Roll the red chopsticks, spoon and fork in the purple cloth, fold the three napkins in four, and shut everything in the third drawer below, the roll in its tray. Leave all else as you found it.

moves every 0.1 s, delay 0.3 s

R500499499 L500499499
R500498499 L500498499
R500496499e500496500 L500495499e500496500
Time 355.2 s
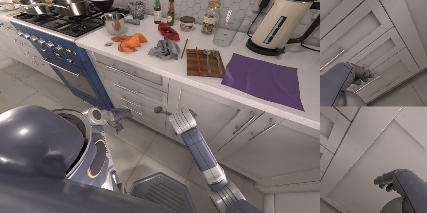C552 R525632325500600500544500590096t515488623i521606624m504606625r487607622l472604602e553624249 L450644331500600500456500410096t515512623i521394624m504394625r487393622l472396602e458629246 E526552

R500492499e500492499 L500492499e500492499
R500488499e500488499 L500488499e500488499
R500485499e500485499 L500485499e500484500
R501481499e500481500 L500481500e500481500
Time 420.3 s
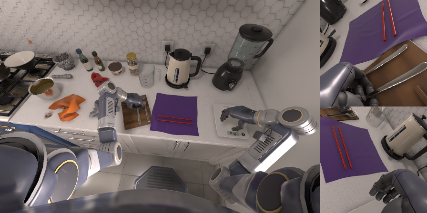C557 R580630308500600500444500583045t515517624i521577625m504577625r488578622l472580609e558628248 L462662349500600501403500476000t518462606i519445607m506457572r490460563l479461558e446625273 E506557

Lt500502500i499496500
Li499497500
Lt500503500i499496500
Li499500500
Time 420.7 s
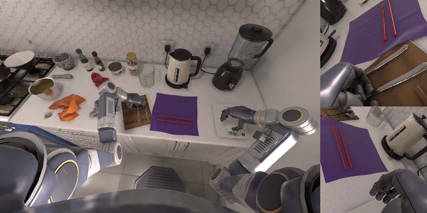C557 R580630308500600500444500583045t515517624i521577625m504577625r488578622l472580609e558628248 L462662349500600501403500476002t518465606i518439608m506457573r490460565l479461559e446625273 E506557

L499501499i500501500m499499503
L499500499i500502500
L499499499
L499497499
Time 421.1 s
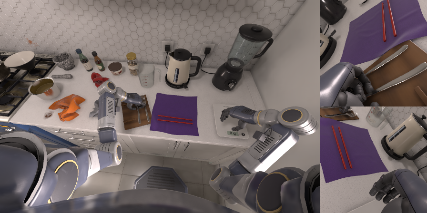C557 R579630308500600500444500583045t515517624i521577625m504577625r488578622l472580609e558628248 L462662349500600501403500476007t517468606i517436608m506457574r490460566l479461559e446625273 E506557

L500496499
L500496499m501500500
L500496499m500500499
Lm500500498
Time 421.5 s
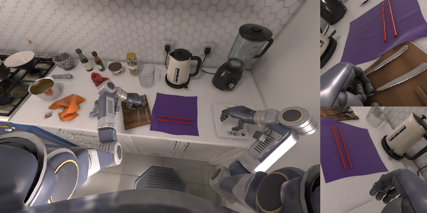C557 R580630308500600500444500583045t515517624i521577625m504577625r488578622l472580609e558628248 L462661349500600501403500476007t517468606i518436608m506456576r490460566l479461559e446625273 E506557

hold
hold
hold
hold
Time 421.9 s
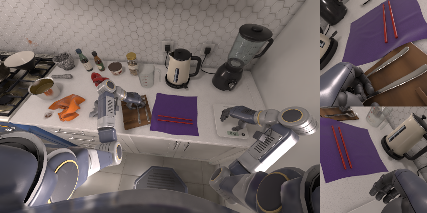C557 R580630308500600500444500583045t515517624i521577625m504577625r488578622l472580609e558628248 L462660349500600501403500476007t517468606i518437608m506456575r490460566l479461559e446625273 E506557

hold
Li500501500
Lt500496500i501505500
hold
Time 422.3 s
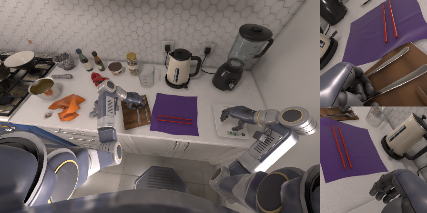C557 R580630308500600500444500583045t515517624i521577625m504577625r488578622l472580609e558628248 L462660349500600500403500476007t517468606i518437608m506456574r490460566l479461559e446625273 E506557

Lt500496500i501505500
Li500505500
Li500505500
Lt500498500i500505499
